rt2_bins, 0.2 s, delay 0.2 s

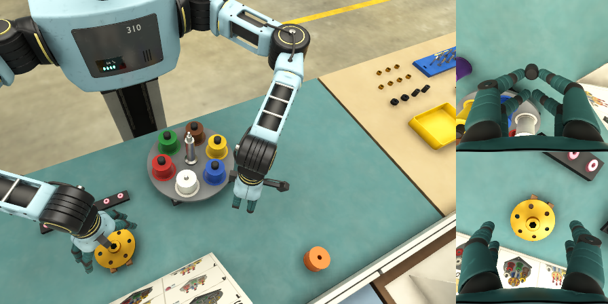R 491 -200 87, 0 0 -100, -43 90 0, 112, tips 18 -66 131, 19 66 131, -19 66 131, -19 -66 131. L 540 157 107, 1 1 -100, 77 -64 0, 17, tips 19 16 131, 19 -17 131, -19 -10 128, -19 8 128. Base. Camera 751 -51 783, -45 29 -84, 44 89 7

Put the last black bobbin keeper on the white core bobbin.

0 128 128 128 128 128 128 1 128 128 128 128 128 128 128 128 128 128 128 128 101 102 137 129 128 128 250 128 128 128 128 128 128 128 128 128 128 128 128 128 128 128
